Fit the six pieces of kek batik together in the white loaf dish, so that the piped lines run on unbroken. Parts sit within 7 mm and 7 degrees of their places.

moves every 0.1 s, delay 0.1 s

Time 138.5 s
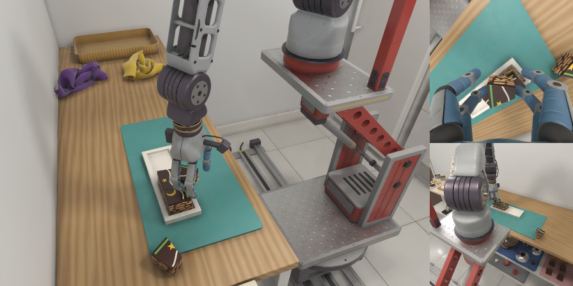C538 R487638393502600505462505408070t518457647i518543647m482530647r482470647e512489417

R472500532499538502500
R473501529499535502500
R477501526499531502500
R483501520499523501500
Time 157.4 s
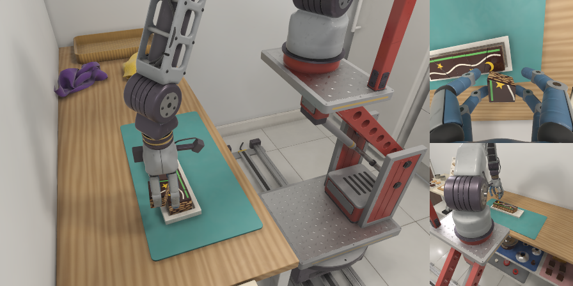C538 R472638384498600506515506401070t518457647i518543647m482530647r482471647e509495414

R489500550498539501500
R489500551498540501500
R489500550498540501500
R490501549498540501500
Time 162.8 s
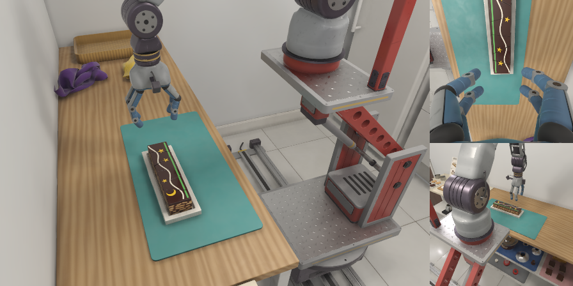C538 R462620430500600500407500464071t518457647i518543647m482542647r482457647e505475449

hold
hold
hold
hold
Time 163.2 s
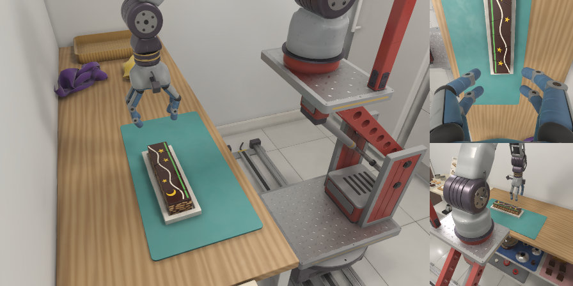C538 R462620430500600500407500464071t518457647i518543647m482542647r482457647e505475449

done
